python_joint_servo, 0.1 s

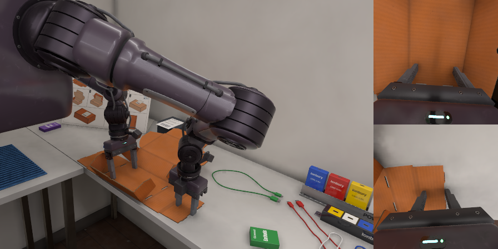R joints 58 54 -93 100 -56 -24 128, 413 -227 815, 10 5 -99, 1 -100 -5, 48. L joints 63 32 -98 92 -57 -17 54, 413 65 816, 0 -20 -98, -100 -1 0, 90. Torso joints 820. Base. Camera -207 -679 1387, 74 57 -37, 63 -77 8
right.servo_j([1.005, 0.944, -1.622, 1.748, -0.981, -0.427, 2.231])
right.gripper.move(0.048)
left.servo_j([1.099, 0.559, -1.712, 1.600, -1.001, -0.295, 0.938])
left.gripper.move(0.090)
torso.move(0.820)
base.move(0.000, 0.000, 0.000)

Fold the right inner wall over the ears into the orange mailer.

right.servo_j([1.002, 0.954, -1.614, 1.758, -0.966, -0.409, 2.224])
right.gripper.move(0.047)
left.servo_j([1.086, 0.552, -1.720, 1.576, -0.980, -0.288, 0.918])
torso.move(0.819)
